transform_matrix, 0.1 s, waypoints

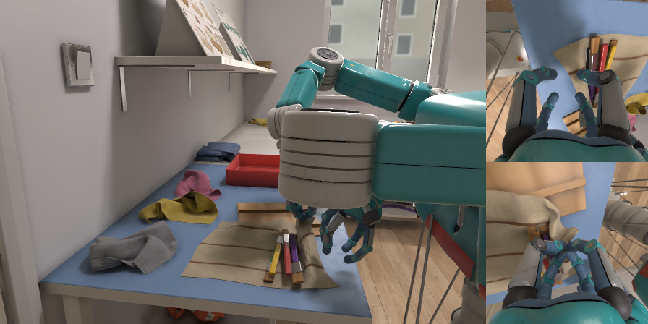R 383 -59 71, -23 0 -97, -69 71 17, 1, tips 0 -9 120, 6 0 118, 0 4 117, -7 0 119. L 325 60 59, 35 0 -94, 67 70 25, 44, tips 0 28 123, 28 0 123, 0 -29 123, -28 0 123. Base. Camera 398 663 371, 17 -95 -24, -98 -18 0
right matrix: -0.687 -0.688 -0.232 0.383 -0.708 0.706 0.004 -0.059 0.161 0.167 -0.973 0.071; gripper: 0.001; thumb: 0.000 -0.009 0.120; index: 0.006 0.000 0.118; middle: 0.000 0.004 0.117; ring: -0.007 0.000 0.119
left matrix: -0.660 0.667 0.347 0.325 0.711 0.703 0.001 0.060 -0.243 0.247 -0.938 0.059; gripper: 0.044; thumb: 0.000 0.028 0.123; index: 0.028 0.000 0.123; middle: 0.000 -0.029 0.123; ring: -0.028 0.000 0.123
base: 0.000 0.000 0.000

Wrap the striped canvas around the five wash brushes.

right matrix: -0.683 -0.684 -0.258 0.393 -0.708 0.706 0.004 -0.058 0.179 0.185 -0.966 0.070; gripper: 0.000; thumb: 0.000 0.005 0.110; index: -0.013 0.000 0.105; middle: 0.000 -0.012 0.105; ring: 0.014 0.000 0.104
left matrix: -0.662 0.670 0.337 0.323 0.711 0.703 -0.002 0.062 -0.238 0.239 -0.941 0.063; gripper: 0.043; index: 0.029 0.000 0.123; middle: 0.000 -0.028 0.123
